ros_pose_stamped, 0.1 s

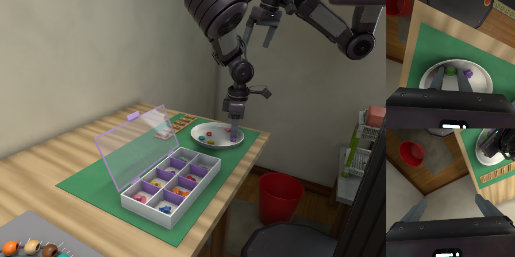R 377 -74 1066, 26 -4 -97, 25 97 2, 110. L 328 118 800, 0 0 -100, -44 90 0, 29. Camera -19 819 1169, 54 -73 -42, -79 -61 3
right_pose: {position: {x: 0.3770, y: -0.0738, z: 1.0657}, orientation: {x: 0.129, y: 0.983, z: -0.005, w: 0.132}}
right_gripper: {position: 0.1100}
left_pose: {position: {x: 0.3279, y: 0.1177, z: 0.8001}, orientation: {x: -0.228, y: 0.974, z: -0.002, w: 0.000}}
left_gripper: {position: 0.0289}

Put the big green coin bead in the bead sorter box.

right_pose: {position: {x: 0.3770, y: -0.0737, z: 1.0657}, orientation: {x: 0.129, y: 0.983, z: -0.005, w: 0.132}}
left_pose: {position: {x: 0.3281, y: 0.1177, z: 0.8002}, orientation: {x: -0.228, y: 0.974, z: -0.002, w: 0.001}}
left_gripper: {position: 0.0013}
